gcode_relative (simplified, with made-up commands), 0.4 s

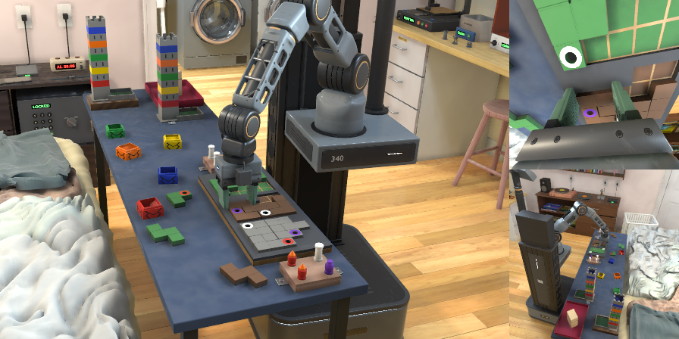R 368 -373 32, 0 0 -100, -9 100 0, 55. Base. Camera 1619 -698 707, -87 25 -42, 26 96 3

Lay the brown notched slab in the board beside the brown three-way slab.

G91 G1 X0.0 Y0.0 Z0.0 A0.0 B0.0 C0.0 S69.8
